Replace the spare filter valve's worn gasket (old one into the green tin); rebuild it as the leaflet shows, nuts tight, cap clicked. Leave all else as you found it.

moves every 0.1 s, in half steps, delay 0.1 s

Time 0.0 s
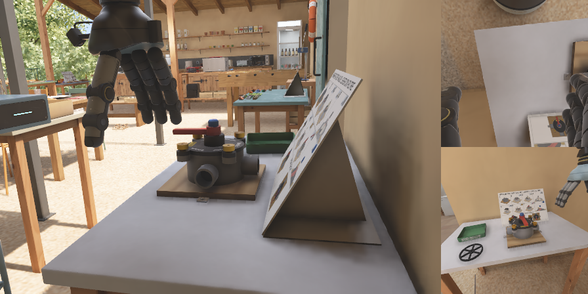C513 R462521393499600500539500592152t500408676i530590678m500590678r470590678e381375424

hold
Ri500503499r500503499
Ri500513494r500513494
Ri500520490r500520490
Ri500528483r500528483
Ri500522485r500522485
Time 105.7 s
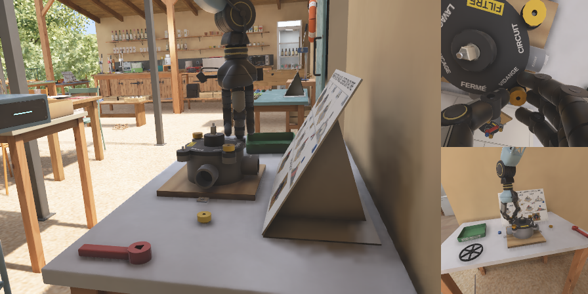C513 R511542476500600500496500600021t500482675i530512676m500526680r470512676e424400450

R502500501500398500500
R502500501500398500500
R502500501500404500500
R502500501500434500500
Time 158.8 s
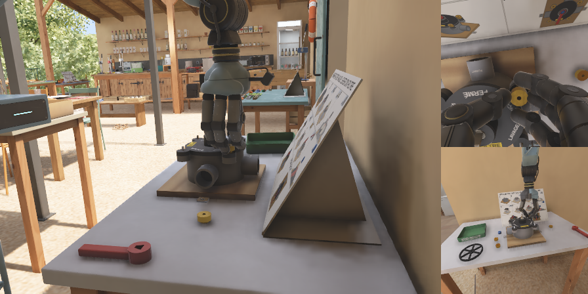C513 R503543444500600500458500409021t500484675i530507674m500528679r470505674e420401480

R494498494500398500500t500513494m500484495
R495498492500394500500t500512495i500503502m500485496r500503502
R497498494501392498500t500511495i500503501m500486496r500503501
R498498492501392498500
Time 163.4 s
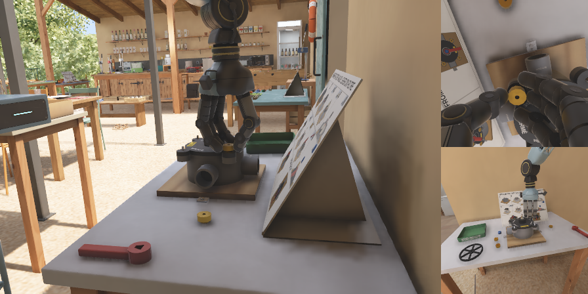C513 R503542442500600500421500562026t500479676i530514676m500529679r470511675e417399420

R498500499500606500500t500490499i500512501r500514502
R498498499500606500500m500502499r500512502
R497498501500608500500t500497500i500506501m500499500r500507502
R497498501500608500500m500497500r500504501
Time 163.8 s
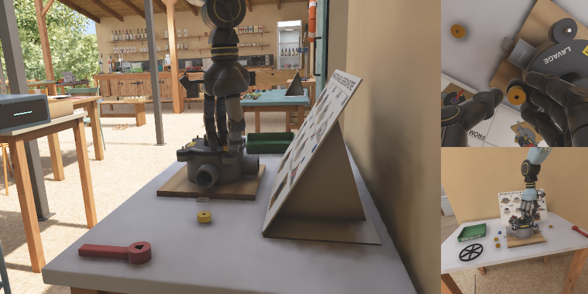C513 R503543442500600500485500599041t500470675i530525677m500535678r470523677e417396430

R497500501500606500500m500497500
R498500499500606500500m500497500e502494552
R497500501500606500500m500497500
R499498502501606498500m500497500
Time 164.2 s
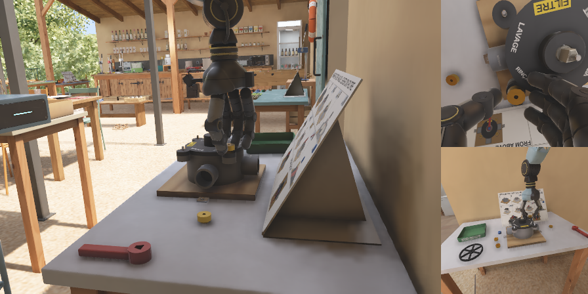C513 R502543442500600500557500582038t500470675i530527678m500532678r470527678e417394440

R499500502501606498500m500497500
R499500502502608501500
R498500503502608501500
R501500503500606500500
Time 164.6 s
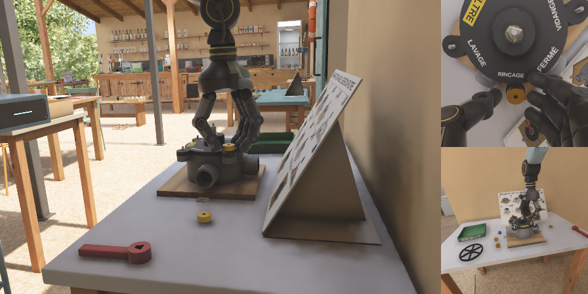C513 R502543443500600500598500520035t500470675i530527678m500528678r470527678e418394450

R501500503500606500500e501506557
R502500501500606500500
R502500501500606500500
R502500501500606500500
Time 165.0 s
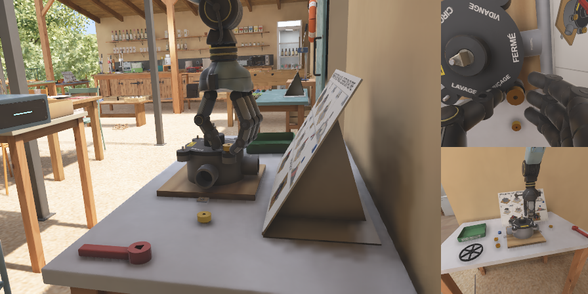C513 R502543443500600500585500448035t500470675i530527678m500528678r470527678e418395460

R501500503500606500500
R501500503500606500500
R502500501500606500500
R501500498500606500500
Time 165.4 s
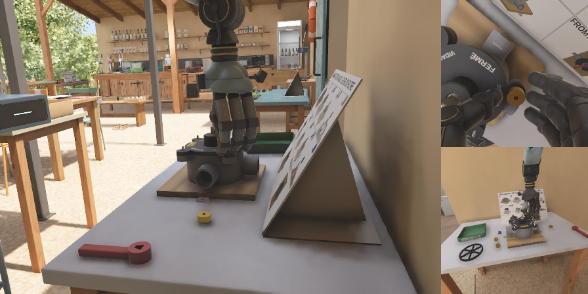C513 R503542444500600500527500404035t500470675i530527678m500528678r470527678e419397470

R501500498500604500500e505520554
R501500498500602500500
R503500499500600500500
R501500498500602500500
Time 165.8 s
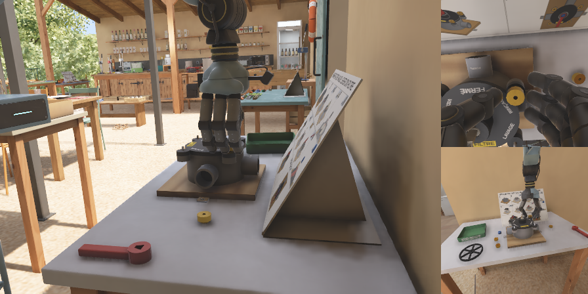C513 R503542443500600500455500411035t500470675i530527678m500528678r470527678e420401480

R501500498500602500500
R500500500500590500500
R501502498500554500500
hold
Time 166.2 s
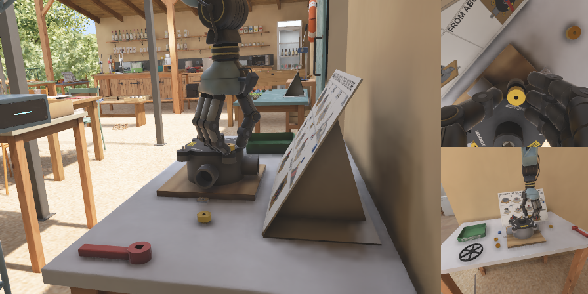C513 R503542443500600500408500460034t500470675i530527678m500528678r470527678e421406489

hold
hold
R501500503500498500500m500499500
R502498501500496500500t500503500i500496500m500496500r500496500
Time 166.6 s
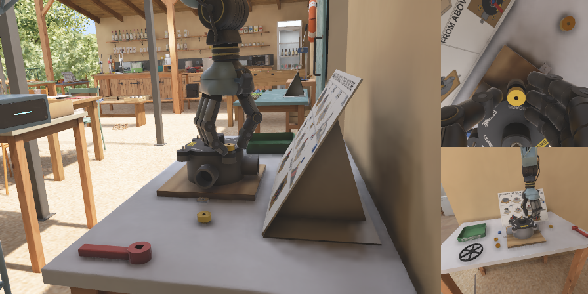C513 R503543443500600500405500468034t500470675i530527678m500528678r470527678e421406490

R502498501500496500500t500507500i500493500m500492500r500493500
R500500500500496500500t500510500i500490500m500499500r500490500
R500500500500496500500t500499500i500501500m500499499r500501500
R500500500500490500500t500501499i500501499m500497498r500501499
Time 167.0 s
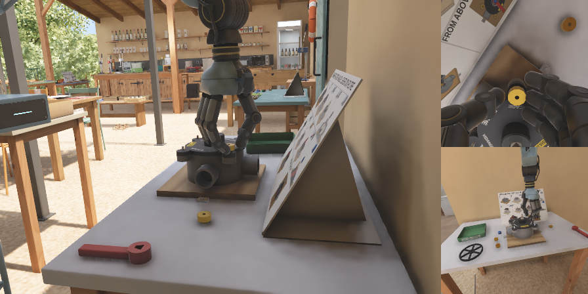C513 R503542443500600500406500466028t500475676i530521678m500526679r470521678e421406490

R500500500500458500500t500504497i500500498m500494498r500500498
R499500502500422500500t500510496i500496498m500492498r500496498e497484470
R500498500500402500500t500508497
R499498502498398499500t500507498i500496500m500491498r500496500
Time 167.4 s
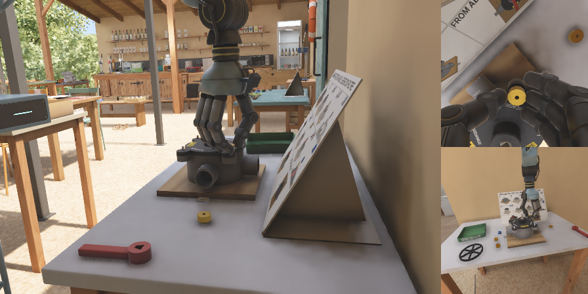C513 R503543443500600500419500441024t500478674i530521676m500526678r470521676e421404487

R497498501500398500500i500497500m500490498
R497498501500398500500t500507498m500489498
R498498499500398500500i500498500r500498500
R498498499500396500500t500508498i500498500r500498500
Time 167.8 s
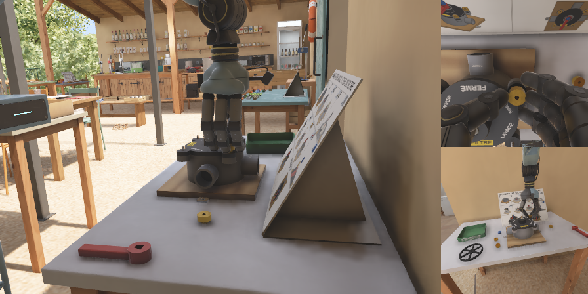C513 R503543444499600500478499403023t500480674i530517676m500525678r470517676e419400477

R498500499500394500500i500498500m500488497
R497500498500392500500t500509498r500498500
R498498496500392500500t500509497i500498500m500488497
R499500497500392500500t500510497
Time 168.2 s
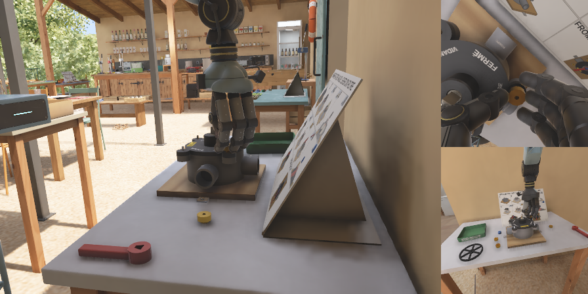C513 R502542444500600499549499413022t500480674i530515676m500525679r470515676e418396467

R499500497500394500500m500487497r500498500e498492452
R500500496502394501500
R500500496500394500500
R500500496500392500500t500510497i500499500m500486496
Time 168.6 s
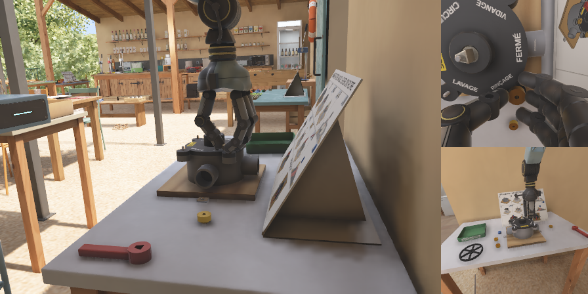C513 R502542443500600500596500470022t500480675i530514676m500525679r470513676e418394457

R502500497500392500500
R502502497500394500500
R502500497500394500500
R502500497500394500500e500504456
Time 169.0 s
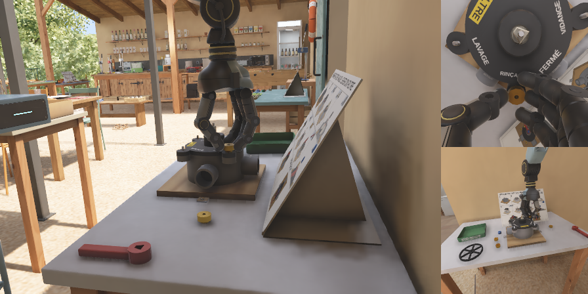C513 R502542442500600500590500544022t500480675i530513676m500525679r470513676e417394447

R504502498499392502500
R504502498499392502500t500511496i500499500m500485496r500499500
R504502498500394500500
R503502499500394500500
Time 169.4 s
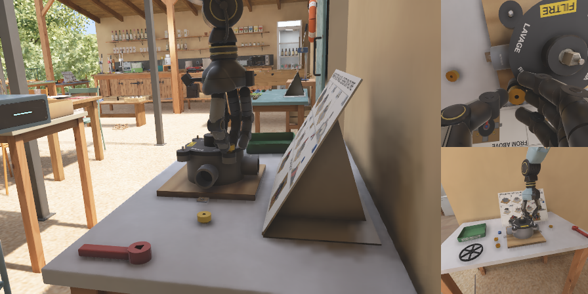C513 R502542442500600500535500594022t500480675i530512676m500525679r470512676e417395437

R503502499500394500500
R504502500500392500500
R503502502500394500500
R502502501500394500500
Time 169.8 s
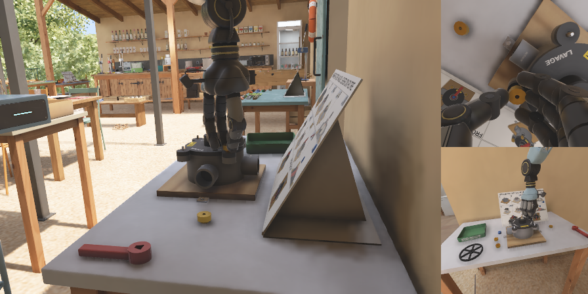C513 R503542442500600500462500592022t500481675i530512676m500526680r470512676e417397427

R501502503500394500500
R501502503500394500500
R501502503498396499500
R501502503498412499500i500499500m500483495r500499500e503514467
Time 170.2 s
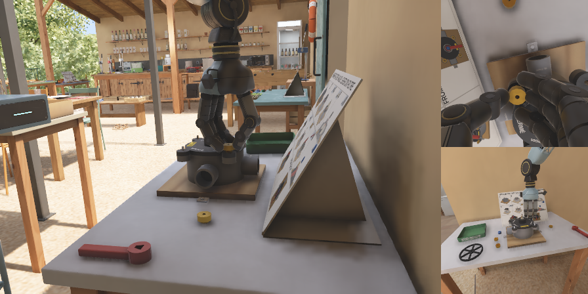C513 R504542442500600500409500542022t500481675i530512676m500526680r470512676e417400417

R500502500500450500500
R500502500500482500500
R500502500500498500500
hold
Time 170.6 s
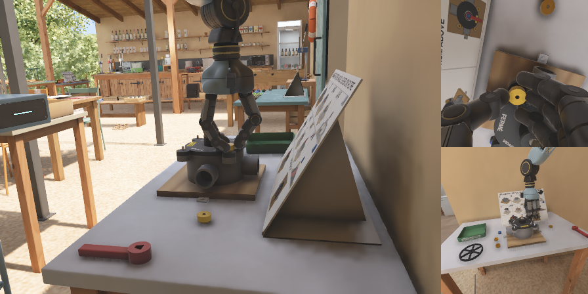C513 R504542443500600500400500502022t500481675i530511676m500526680r470511676e417402412

Rt500509497m500485496
R498502499500502500500t500504499m500494499
R498502499500506500500t500499500m500500501
R497502498500536500500i500501500m500501500r500501500
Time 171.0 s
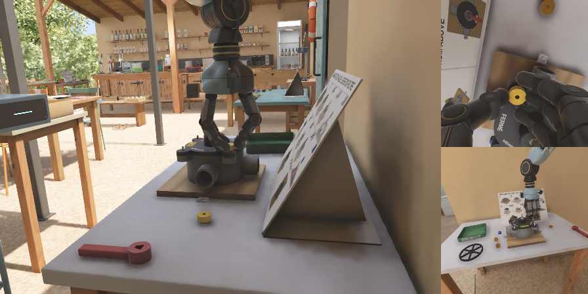C513 R504542443500600500400500502023t500480675i530511676m500526680r470511676e417402412

R497504498500574500500t500499500i500502500r500502500
R498502499501598498500m500501499
R498500499500606500500t500498499i500503500m500503499r500503500
R497500498500608500500t500494500i500508501m500506500r500508501
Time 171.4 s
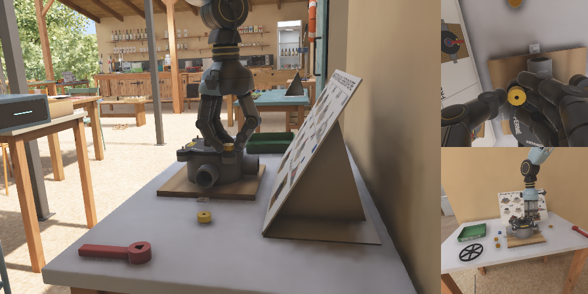C513 R503542442500600500414500551026t500478675i530513676m500527680r470512676e417400417

R498500499500608500500t500490500i500513501m500505499r500513501
R498498499500606500500i500512502m500501499r500512502
R498498499500606500500t500496500m500498499r500508501
R497500501500608500500t500500501i500504501m500497500
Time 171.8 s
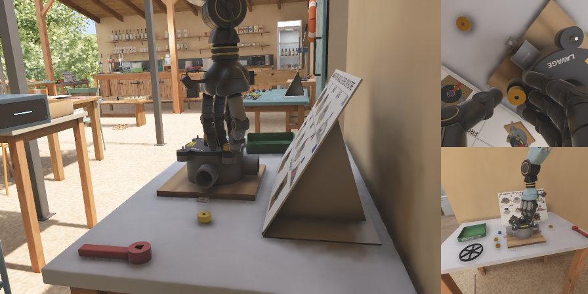C513 R503542442500600500473500596038t500470675i530525678m500531679r470525678e417397427

R497500501500608500500m500497499r500502500e498490555
R497498501500606500500t500501500
R497498501500606500500
R497500501500606500500
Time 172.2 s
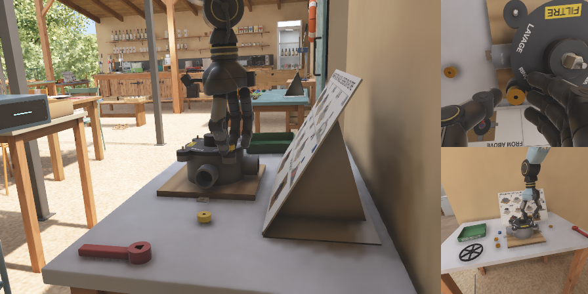C513 R502542442500600500546500589034t500470676i530527678m500528678r470527678e417395437

R499500502500606500500
R499500502500606500500
R499500502500606500500
R499500502501606498500
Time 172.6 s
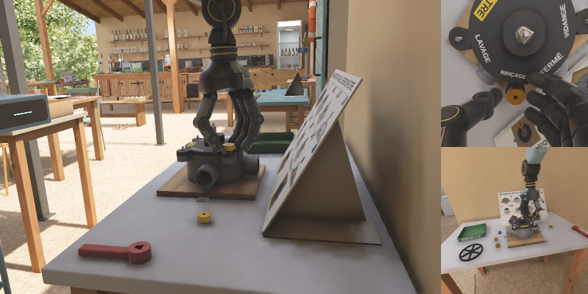C513 R502542443500600500594500533034t500470676i530527678m500528678r470527678e417394447

R501500503501606498500e501502557
R501498503500608500500
R501500503500608500500
R502500501500606500500
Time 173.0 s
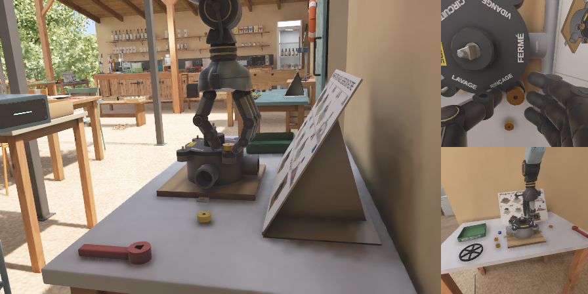C513 R502542443500600500591500459034t500470676i530527678m500528678r470527678e418395458

R500500500500606500500
R502500501500606500500
R501500503500606500500
R502500501500606500500
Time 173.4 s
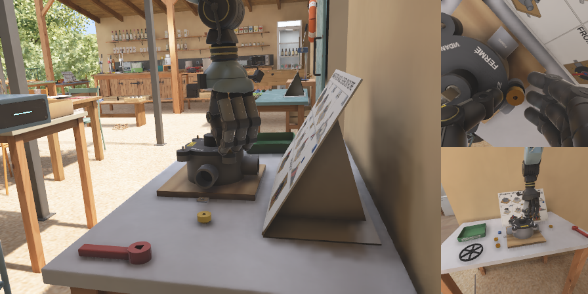C513 R502542443500600500539500408034t500470676i530527678m500528678r470527678e419396467

R502500501500606500500
R503500499500604500500
R501500498500602500500
R501500498500602500500e504524551
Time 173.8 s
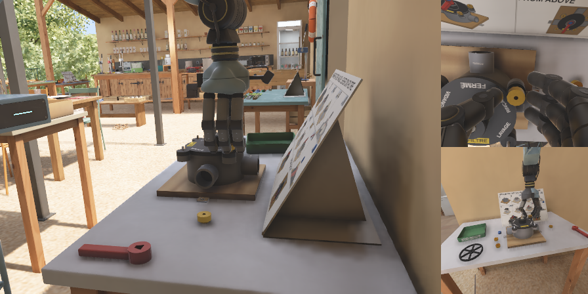C513 R503542443500600500467500406034t500470676i530527678m500528678r470527678e419400477

R500500500500602500500
R501502498500602500500
R501500498500594500500
R501500498500560500500
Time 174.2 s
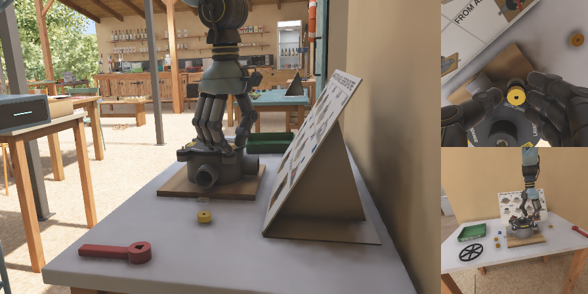C513 R503542443500600500413500451034t500470676i530527678m500528678r470527678e420404487

R500500500500524500500
hold
hold
hold
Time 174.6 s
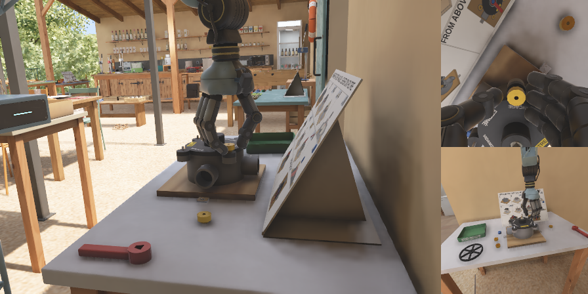C513 R503542443500600500405500468034t500470676i530527678m500528678r470527678e421406490

R502500501t500503500i500497500m500497500r500497500
R502500501500498500500t500506500i500493500m500494500r500493500
R502500501500496500500t500509500i500490500m500491500r500490500
R500498500500494500500t500506500i500495500m500501500r500495500
Rt500504500i500495500r500495500
